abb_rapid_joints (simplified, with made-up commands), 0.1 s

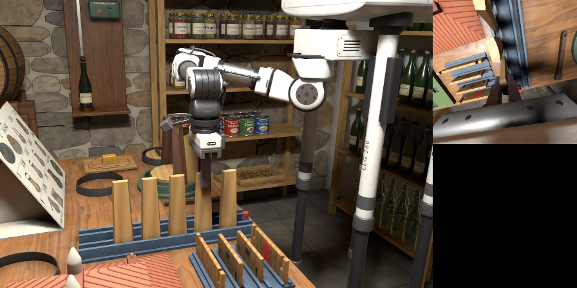R joints 36 100 -87 120 -80 88 87, 619 173 159, 1 -1 -100, -5 -100 1, 12. Torso joints 666. Base. Camera 893 978 502, -34 -90 -29, -94 35 2
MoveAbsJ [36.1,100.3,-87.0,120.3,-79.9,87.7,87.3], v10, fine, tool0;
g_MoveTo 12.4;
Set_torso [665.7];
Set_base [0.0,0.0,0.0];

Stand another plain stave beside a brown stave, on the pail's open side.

MoveAbsJ [36.2,100.7,-86.3,120.1,-79.2,88.1,87.2], v30, fine, tool0;
g_MoveTo 0.4;
